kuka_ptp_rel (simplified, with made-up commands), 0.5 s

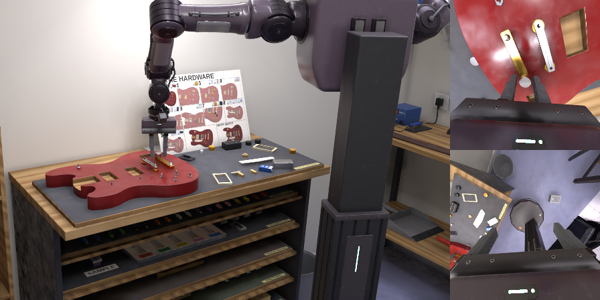R joints 157 53 -121 141 -77 44 -157, 305 -190 439, 0 1 -100, -51 -86 0, 110. L joints 29 92 -68 96 -52 -2 91, 302 525 88, -1 0 -100, 4 100 0, 31. Torso joints 915. Base. Camera -1466 696 714, 92 -21 -32, -20 -98 5

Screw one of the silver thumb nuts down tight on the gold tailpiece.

L: PTP_REL {A1 -0.60, A2 0.60, A3 0.09, A4 0.45, A5 1.06, A6 0.38, A7 39.84}
